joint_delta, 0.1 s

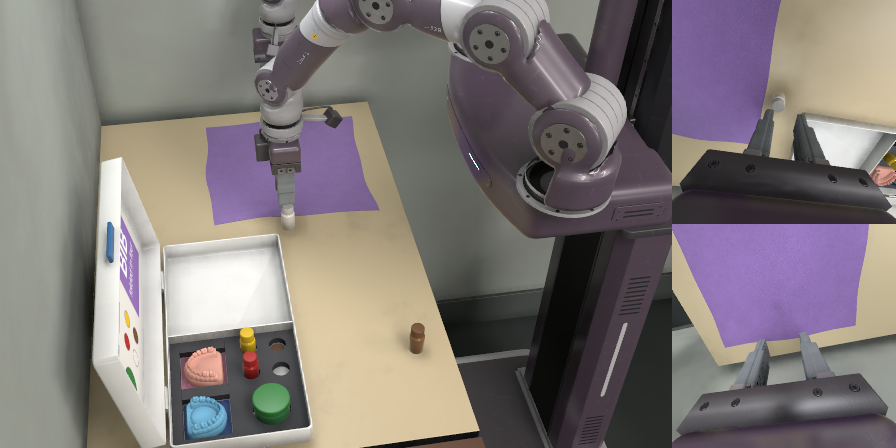R joints 32 42 17 99 0 21 59, 397 -400 111, 1 0 -100, 100 -2 1, 44. L joints -39 47 28 69 -1 36 40, 423 -105 94, 0 1 -100, 0 100 1, 30. Torso joints 760. Base. Camera 530 1082 1088, -12 -73 -67, -99 16 0

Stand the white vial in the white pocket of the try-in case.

R499500500500500500501500 L486534497476507492509500 B500500500
